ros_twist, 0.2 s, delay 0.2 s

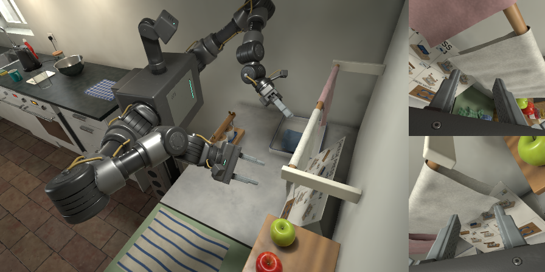R 522 -290 450, 85 25 -47, -15 -74 -66, 48. L 564 4 450, 75 -47 -47, -6 -75 66, 46. Base. Camera 643 -747 1026, -38 65 -66, 91 39 -14

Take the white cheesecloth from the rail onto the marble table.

right_twist: {linear: {x: 0.000, y: -0.004, z: -0.055}, angular: {x: -0.37, y: -0.36, z: 0.30}}
right_gripper: {position: 0.051}
left_twist: {linear: {x: 0.001, y: 0.007, z: -0.058}, angular: {x: 0.29, y: -0.47, z: -0.31}}
left_gripper: {position: 0.051}
cmd_vel: {linear: {x: 0.000, y: 0.000}, angular: {z: 0.00}}
